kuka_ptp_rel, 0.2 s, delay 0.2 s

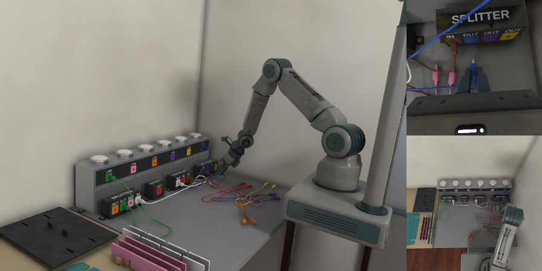R joints 15 50 -5 110 128 16 -143, 616 -151 41, 51 1 -86, 0 -100 0, 12. Torso joints 586. Camera -154 1229 573, 53 -82 -22, -83 -55 8

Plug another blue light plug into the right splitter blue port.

PTP_REL {A1 1.92, A2 1.12, A3 3.31, A4 -3.17, A5 -1.84, A6 -3.21, A7 0.91}
GRIP(0.0)
